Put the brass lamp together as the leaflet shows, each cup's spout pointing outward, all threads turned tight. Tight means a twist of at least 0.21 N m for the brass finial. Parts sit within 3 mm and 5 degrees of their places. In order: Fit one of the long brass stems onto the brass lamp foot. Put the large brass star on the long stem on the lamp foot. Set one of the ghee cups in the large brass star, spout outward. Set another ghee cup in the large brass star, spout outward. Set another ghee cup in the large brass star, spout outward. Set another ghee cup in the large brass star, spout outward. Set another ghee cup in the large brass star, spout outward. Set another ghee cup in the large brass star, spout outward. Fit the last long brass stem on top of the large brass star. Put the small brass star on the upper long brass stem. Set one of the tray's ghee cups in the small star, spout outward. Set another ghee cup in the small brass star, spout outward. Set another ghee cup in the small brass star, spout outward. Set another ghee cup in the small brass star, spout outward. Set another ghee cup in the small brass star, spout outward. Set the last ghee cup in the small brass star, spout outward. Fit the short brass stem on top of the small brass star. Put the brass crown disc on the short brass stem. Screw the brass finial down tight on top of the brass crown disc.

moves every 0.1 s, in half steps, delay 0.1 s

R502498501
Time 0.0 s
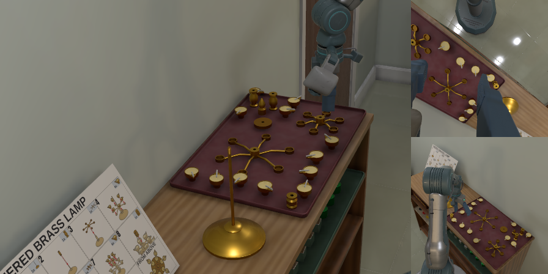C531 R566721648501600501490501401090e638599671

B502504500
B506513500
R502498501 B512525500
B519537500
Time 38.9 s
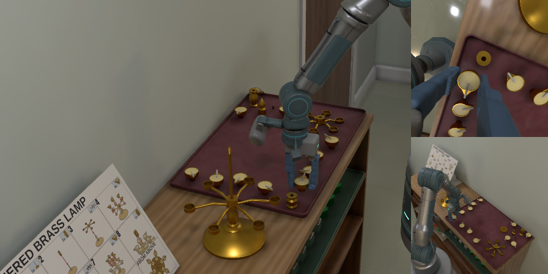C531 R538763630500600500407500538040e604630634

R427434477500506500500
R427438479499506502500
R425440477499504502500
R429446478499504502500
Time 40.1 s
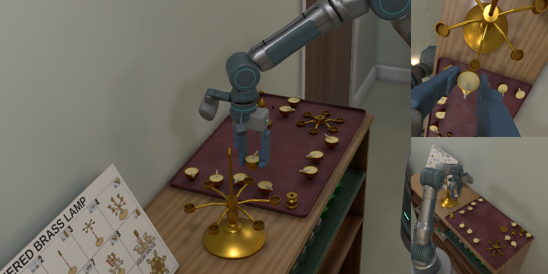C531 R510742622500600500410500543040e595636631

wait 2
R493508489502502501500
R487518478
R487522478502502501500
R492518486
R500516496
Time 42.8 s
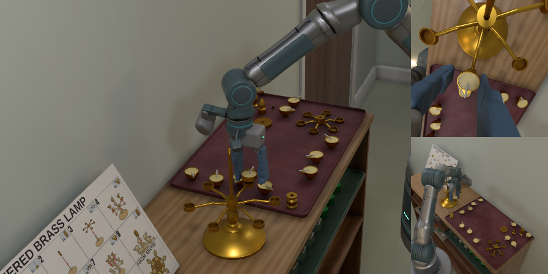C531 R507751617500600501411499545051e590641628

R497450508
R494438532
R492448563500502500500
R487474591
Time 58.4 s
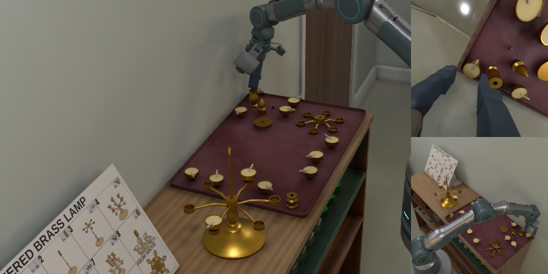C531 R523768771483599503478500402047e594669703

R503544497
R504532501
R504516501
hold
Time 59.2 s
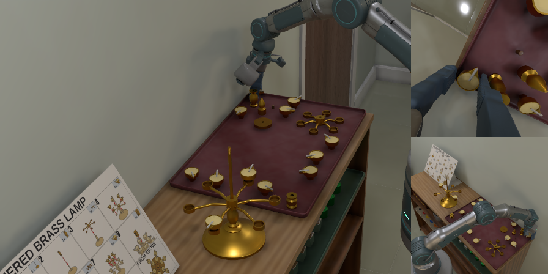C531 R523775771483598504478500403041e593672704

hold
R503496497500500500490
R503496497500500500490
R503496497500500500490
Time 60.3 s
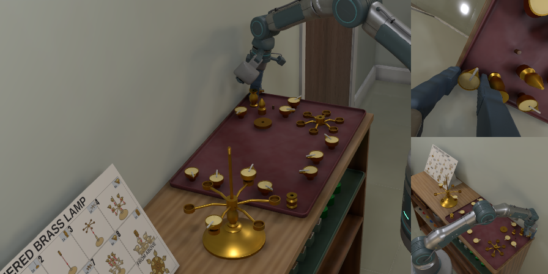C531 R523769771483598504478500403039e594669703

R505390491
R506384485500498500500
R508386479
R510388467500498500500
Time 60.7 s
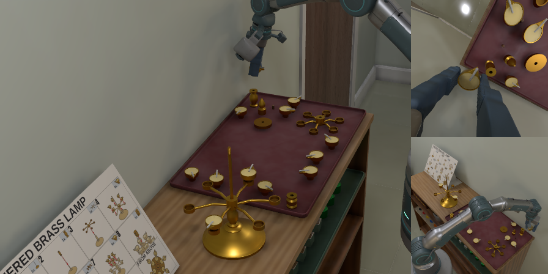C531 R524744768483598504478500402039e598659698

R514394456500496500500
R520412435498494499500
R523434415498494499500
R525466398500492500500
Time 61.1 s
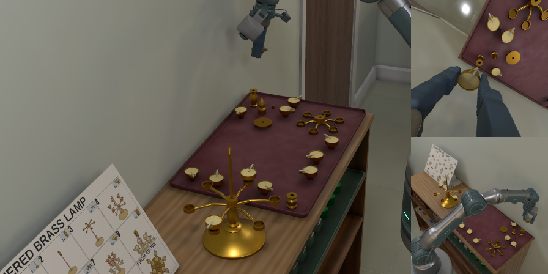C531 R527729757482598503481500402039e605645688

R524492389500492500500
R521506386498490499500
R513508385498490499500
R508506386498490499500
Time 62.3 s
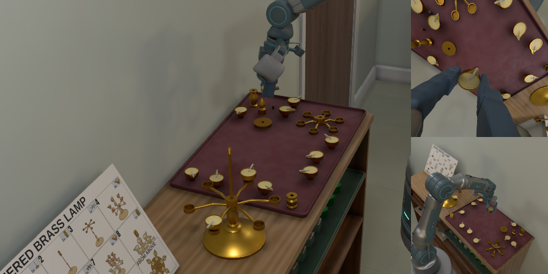C531 R529733687483599501501501400039e618625654

R494506383497492501500
R494506385498492499500
R492508384498490499500
R492508384497490501500
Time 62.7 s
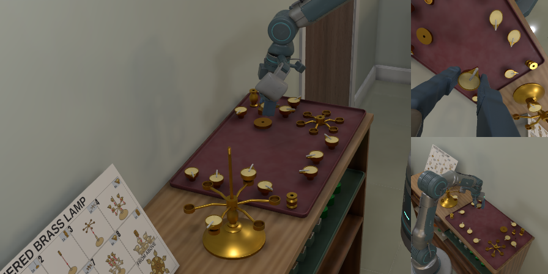C531 R527735664483599500507501400039e618623646

R494506385497490501500
R496506385499490502500
R494506385500492500500
R494506385498492499500
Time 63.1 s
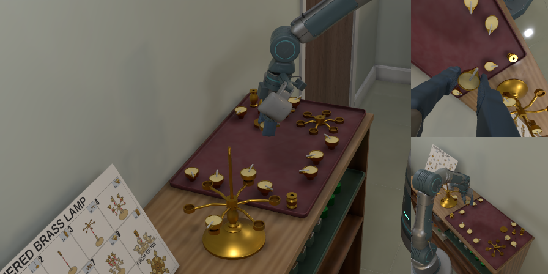C531 R526737640483598499513501401039e618623639

R491506386497490501500
R493508386497490501500
R494508385497490501500
R494508385498492499500
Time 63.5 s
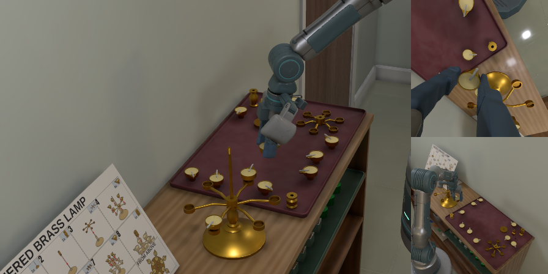C531 R524739617483598498520501402039e615625631

R493506386498492499500
R494506391498490499500
R493504397497490501500
R495504417497492501500
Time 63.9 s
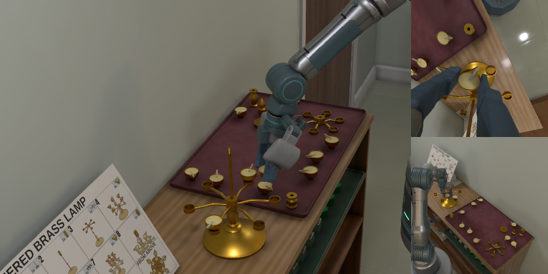C531 R522741592483599497526501404039e610628622

R497502444
R500500472
hold
hold
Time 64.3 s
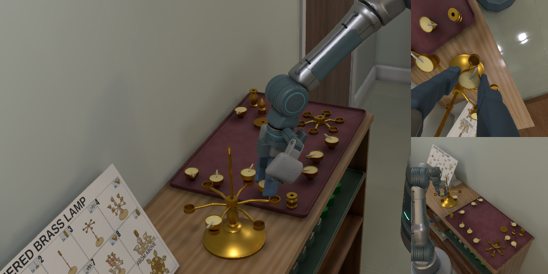C531 R521742586483598496528500404039e608630619

hold
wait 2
R500496504
hold
R502498505
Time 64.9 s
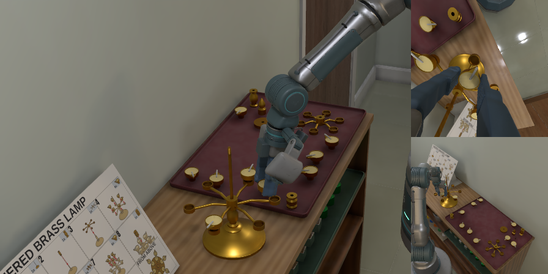C531 R521742586483598495527500404039e608630619

R503498503
hold
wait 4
R517506506
R530514511500498500500
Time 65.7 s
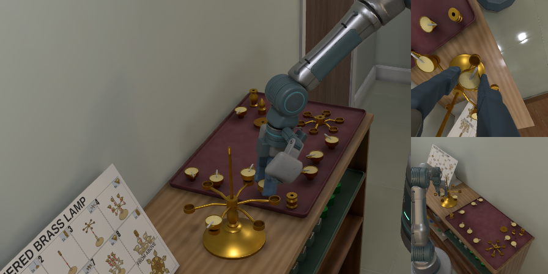C531 R521742587483598496527500404039e609629619

R532518512
R521516508
R511518504
R506518502
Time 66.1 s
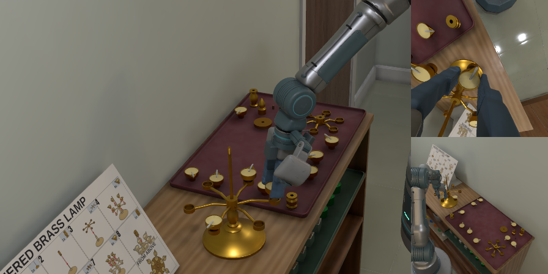C531 R526747588483598495528500404039e610629620

R501514503
R501512503
hold
hold
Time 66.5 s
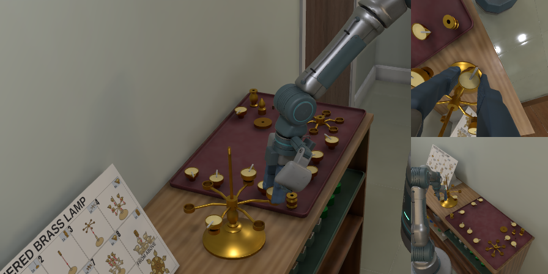C531 R526750588483598495528500404039e609630619

R502498501
hold
hold
hold
R501498503500500500512
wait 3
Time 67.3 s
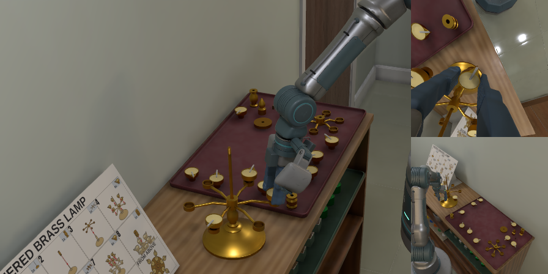C531 R526750588484599496528500404039e608630619

hold
hold
hold
hold
hold
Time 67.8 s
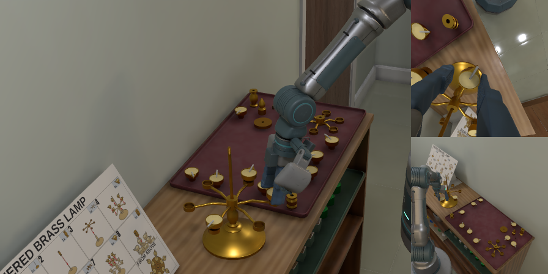C531 R526750588483599496528500404051e608630619

hold
R505476498
R507452494
R506424496
R500416504500498500500
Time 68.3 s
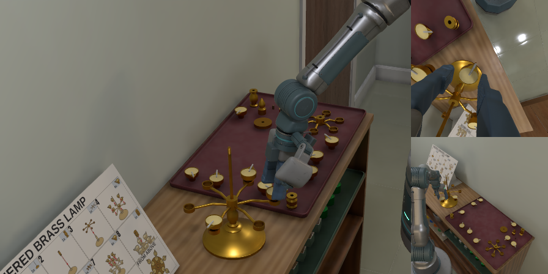C531 R527742587483598496528501404051e612627620

R485432524500490500500
R468460546500480500500
R452490567500470500500
R442508581500464500500
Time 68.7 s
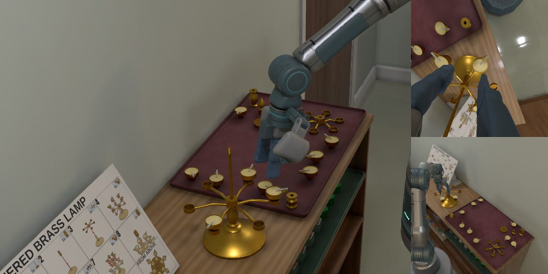C531 R521733595484598493540500409051e613627625

R438520586500462500500
R438524588502462501500
R439524588502462501500
R439524588502462501500
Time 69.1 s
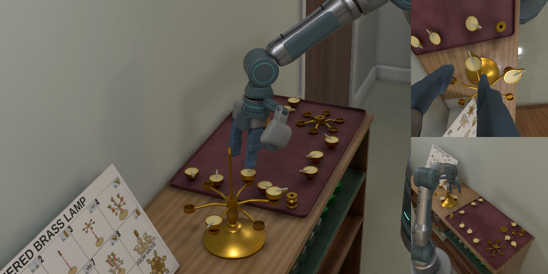C531 R508737613487599489564500423051e601632631

R438526588499462502500
R437528590501462503500
R438528588502462501500
R438530586502462501500
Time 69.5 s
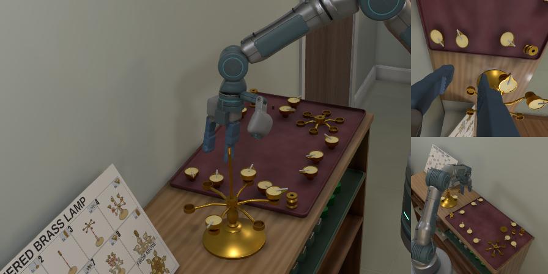C531 R493744633491599485584499446051e588642639

R438536586501462503500
R442544583501464503500
R449554575502466501500
R457562563502472501500
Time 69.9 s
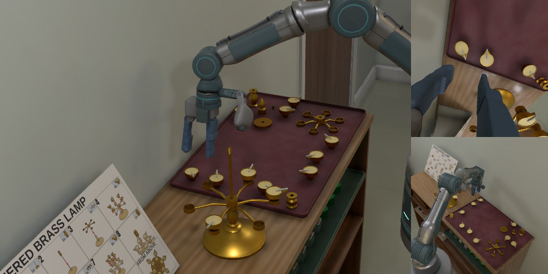C531 R482753648495598483594499467051e575656647

R471560543501482503500
R486548520501492503500
R498524506
hold
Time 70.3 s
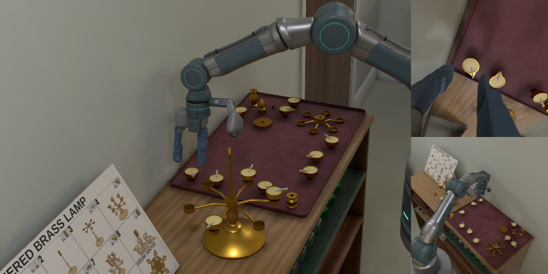C531 R478763654496598483597500475051e569665651

hold
R503498499500500500500
hold
hold
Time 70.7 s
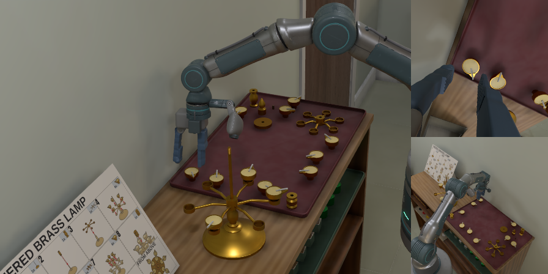C531 R478763654496599483597500475051e569665651

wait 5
R503498497
hold
hold
hold
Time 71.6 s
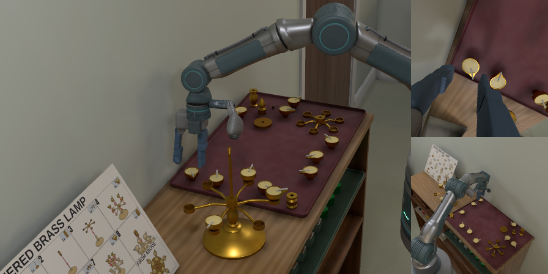C531 R478763653496599483597500475051e569665651

R501516503
R500534504
R500546504500502500500
R499542502
R498532499
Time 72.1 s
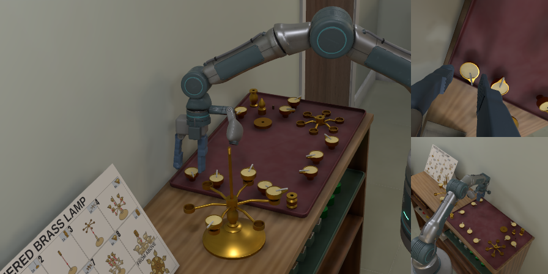C531 R478770654496599483597500475051e567669651

R496520500
hold
hold
hold
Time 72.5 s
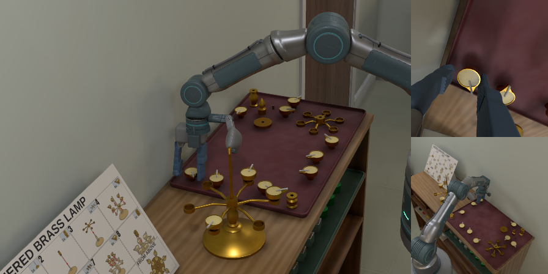C531 R477774654496599483597500475051e566671652

R503498499500500500460
R501498498500500500460
R501498498500500500460
R502496501500500500460
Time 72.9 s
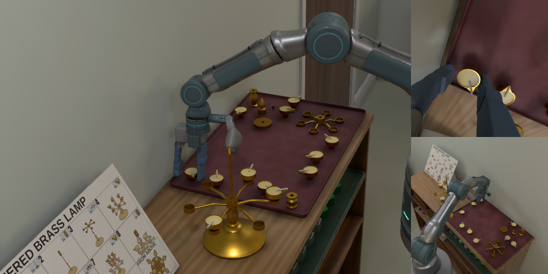C531 R477774654496599483597500475040e566672651

R502496501500500500490
R502496501499500502490
R503496499499500502490
hold
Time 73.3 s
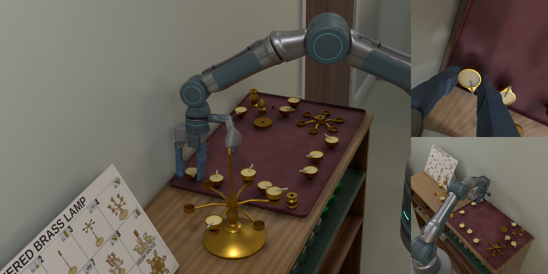C531 R477774654495598483597500475040e566671652

hold
R503498499
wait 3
R501474492500506500500
R499450478500514500500
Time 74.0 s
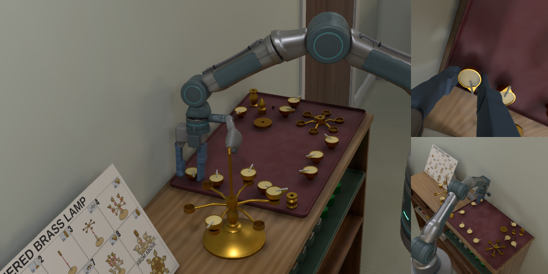C531 R477774654495598483597500474040e566671651

R494434453502530501500
R490436428500548500500
R488442412500558500500
R487448410498562499500
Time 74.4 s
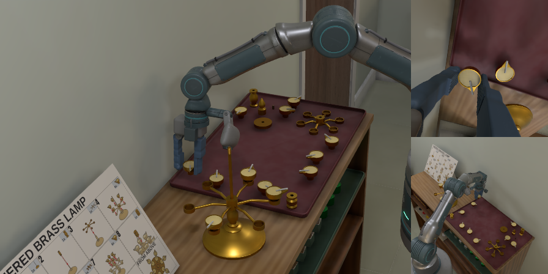C531 R475761641491599486584500446040e570663644

R487452410498562499500
R487456410497562501500
R488456410499562502500
R488456412499562502500
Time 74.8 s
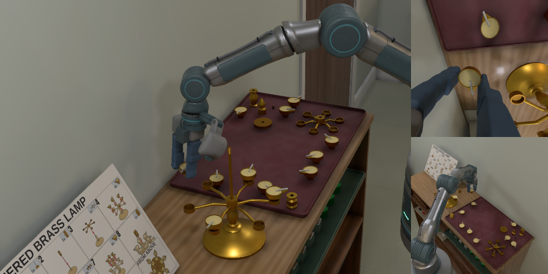C531 R471753625486599490557500418040e572660633

R488458412499562502500
R488462412497562501500
R490464413498562499500
R489466415500562500500
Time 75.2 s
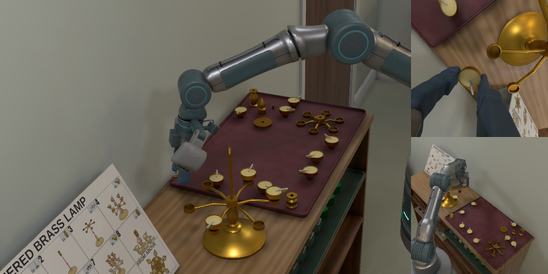C531 R468745607483598498515500401040e571662622

R490472417500560500500
R492482423499556502500
R496496443497542501500
R498506465499528502500
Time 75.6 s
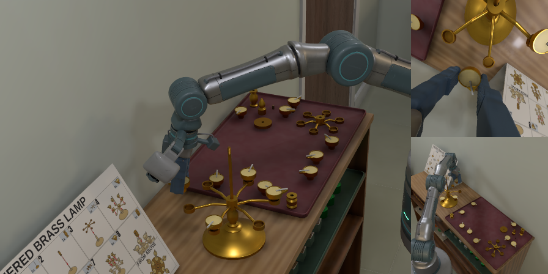C531 R466741590483598505474501403040e568672612

R501508485
R503502497500504500500
hold
hold
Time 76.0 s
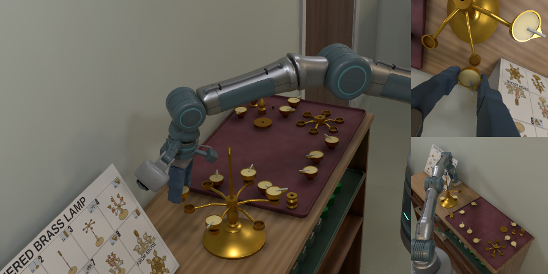C531 R465742586483598507466501406040e567675610

hold
R504496501500502500500
hold
hold
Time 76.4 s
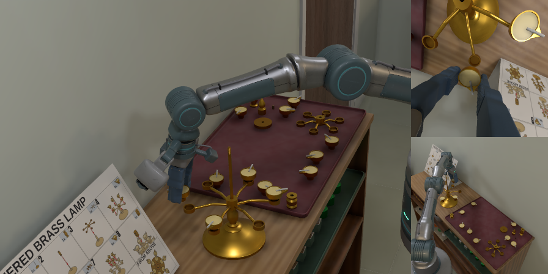C531 R465742586484598507465501406040e567675610

hold
hold
hold
R503496503
R504496506
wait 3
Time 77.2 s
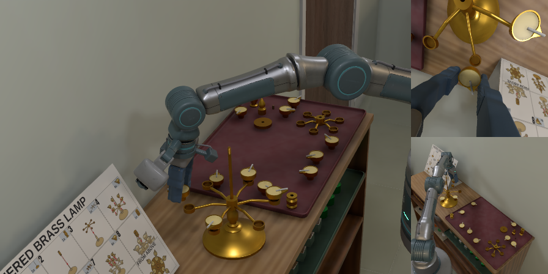C531 R465742587484598507465501406040e567675610

R513506499
R525514496499500502500
R525516496
R520512499
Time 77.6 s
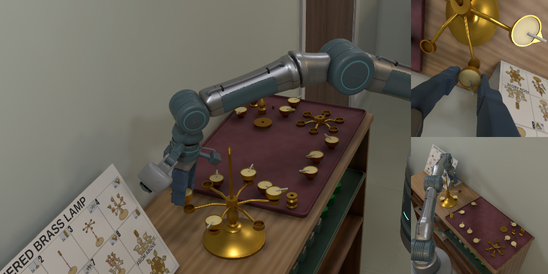C531 R468745586483598507465500406040e570670610

R508514501
R506514502
R504512501
R504510501
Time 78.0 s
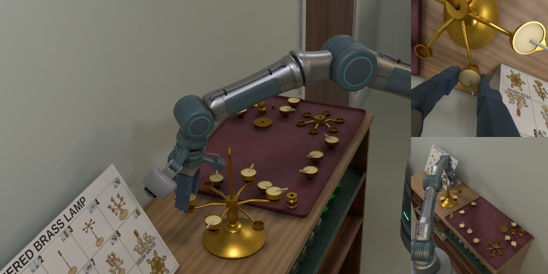C531 R469749586483598507465500406040e570669610

R503504503500502500500
R502500505500504500500
hold
hold
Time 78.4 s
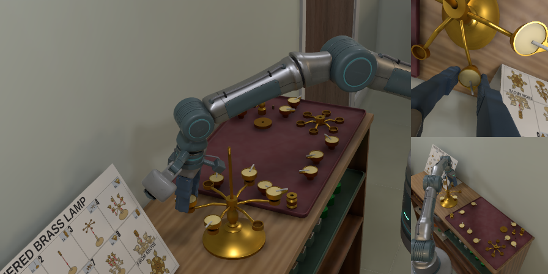C531 R469749586483598507463500407040e570670610

hold
R504498501500500500511
hold
hold
hold
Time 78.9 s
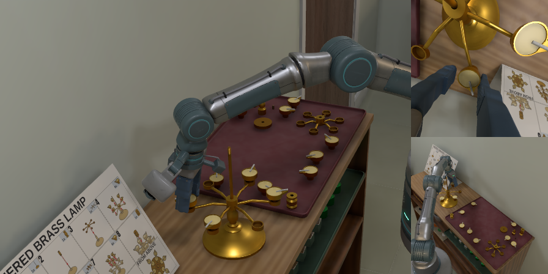C531 R469750586483598507463501407051e570670610

hold
hold
R502476501
R501450498
R503424499499498502500
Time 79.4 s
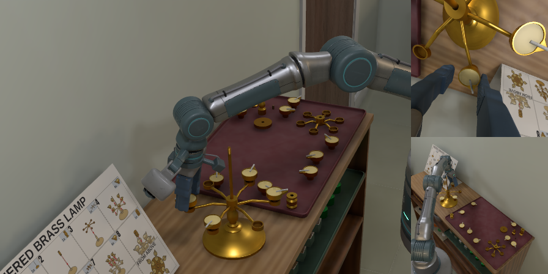C531 R469743586483598507464500407051e570670610

R506412502
R514404509
R523406517499498497500
R542416531499494497500
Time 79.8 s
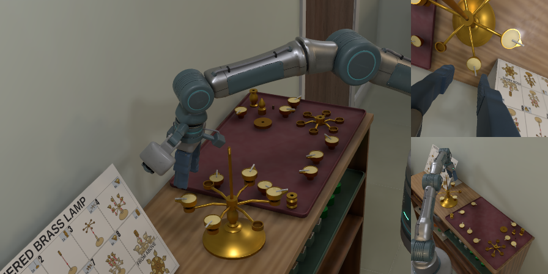C531 R471727587483598506465500406051e573664611

R559430541499492497500
R576456554500492496500
R585482559498490493500
R588510562498488493500
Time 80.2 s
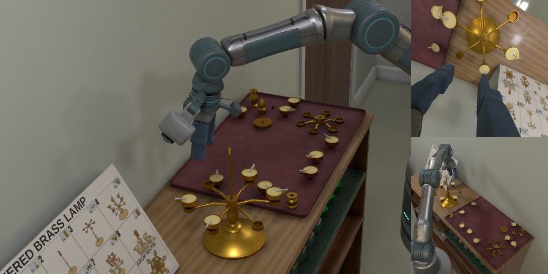C531 R487718598486599504472500404051e586646619

R590524563498488495500
R590534563500490494500
R590538563500490494500
R588542562500490494500
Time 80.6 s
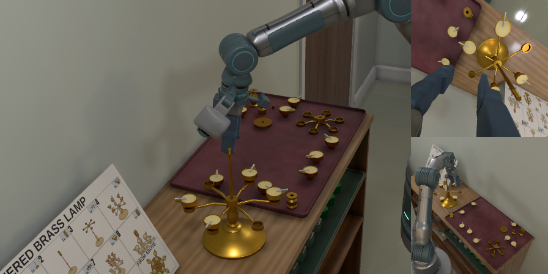C531 R503725609488599502479500402051e600633626

R588540562500488494500
R588540562500488494500
R588540562500490494500
R588540562500490494500
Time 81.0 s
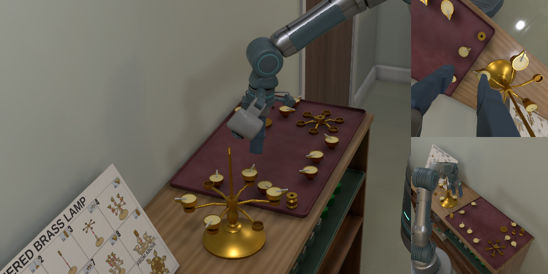C531 R523735623492600501488500401051e611627632

R588540562500488494500
R586542562500488494500
R585546559500490494500
R583552558500490494500
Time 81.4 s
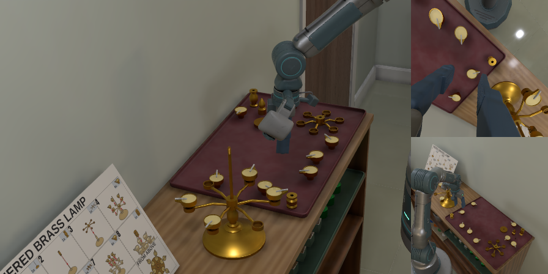C531 R540745635496600499496499400051e618623636

R579558557500490494500
R571566550502492494500
R559570541501494496500
R540562525501494496500
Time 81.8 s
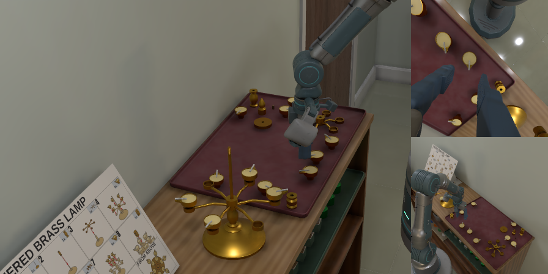C531 R553757644499600499501499400051e619623640

R522548515
R509526505
R504508501
hold
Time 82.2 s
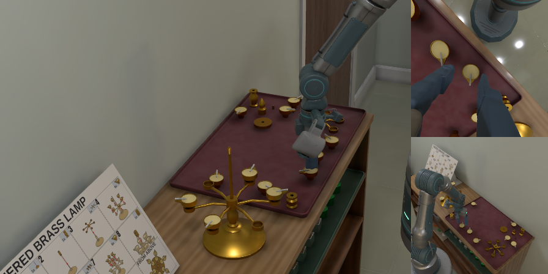C531 R555764646500600499503499400051e615625641

hold
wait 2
R501498498
R499498497
hold
